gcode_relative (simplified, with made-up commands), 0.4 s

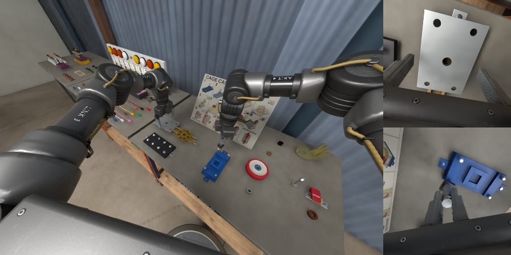R 531 -34 119, 1 0 -100, -98 -19 -1, 15. L 673 314 46, 0 0 -100, 93 -36 0, 110. Base. Camera 129 18 596, 68 16 -72, 23 -97 0

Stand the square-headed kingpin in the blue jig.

T1 G91 G1 X-60.9 Y5.9 Z-22.1 A0.0 B-0.1 C7.7 S10.4
